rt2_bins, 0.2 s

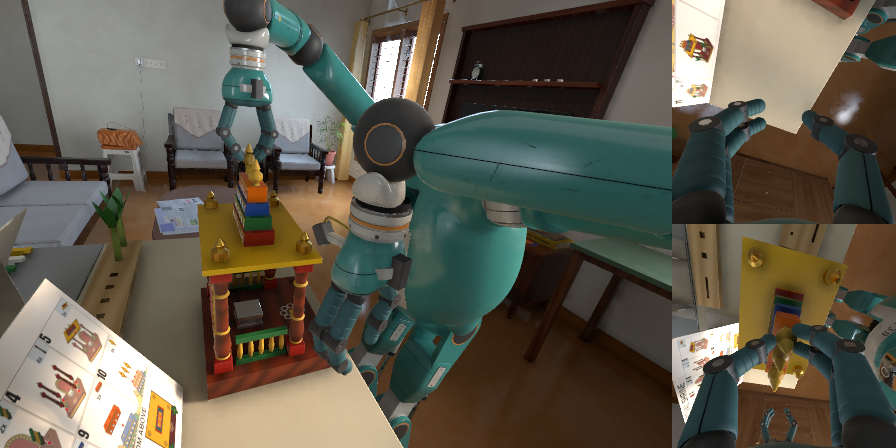R 452 -38 414, -1 -1 -100, -96 -28 1, 16, tips 0 -17 145, 12 17 147, -12 17 146. L 381 339 273, 0 0 -100, -93 -36 0, 40, tips 0 29 145, 12 -28 146, -12 -28 146. Base. Camera 541 579 539, -40 -83 -38, -92 38 12

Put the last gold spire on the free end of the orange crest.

0 128 128 122 128 128 128 252 128 128 128 128 128 128 128 128 128 128 128 128 128 128 128 175 128 128 128 128 128 128 128 128 128 128 128 128
